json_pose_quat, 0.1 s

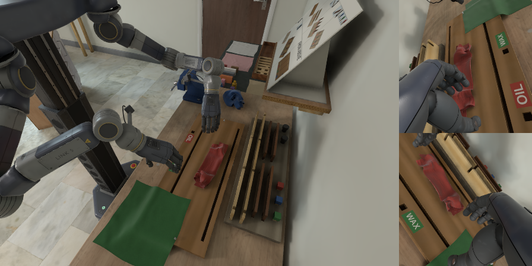R 477 -146 164, 0 0 -100, 90 43 0, 71, tips 15 4 125, 21 90 125, 4 90 125, -13 90 122, -28 92 108. L 538 119 124, -1 0 -100, -29 96 1, 53, tips 15 -13 125, 21 -81 125, 4 -81 126, -13 -81 121, -28 -83 109. Base. Camera 715 -454 720, -23 64 -74, 94 35 1
{"right": {"position": [0.477, -0.146, 0.164], "rotation": [0.002, -0.536, -0.844, 0.000], "gripper": 0.071, "thumb": [0.015, 0.004, 0.125], "index": [0.021, 0.090, 0.125], "middle": [0.004, 0.090, 0.125], "ring": [-0.013, 0.090, 0.122], "little": [-0.028, 0.092, 0.108]}, "left": {"position": [0.538, 0.119, 0.124], "rotation": [0.003, 0.145, -0.989, -0.003], "gripper": 0.053, "thumb": [0.015, -0.013, 0.125], "index": [0.021, -0.081, 0.125], "middle": [0.004, -0.081, 0.126], "ring": [-0.013, -0.081, 0.121], "little": [-0.028, -0.083, 0.109]}, "base": [0.000, 0.000, 0.000]}

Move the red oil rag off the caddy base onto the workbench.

{"right": {"middle": [0.004, 0.089, 0.125], "little": [-0.028, 0.092, 0.109]}, "left": {"position": [0.551, 0.102, 0.113], "rotation": [0.000, 0.110, -0.994, 0.000], "thumb": [0.015, -0.013, 0.124], "little": [-0.028, -0.084, 0.109]}}
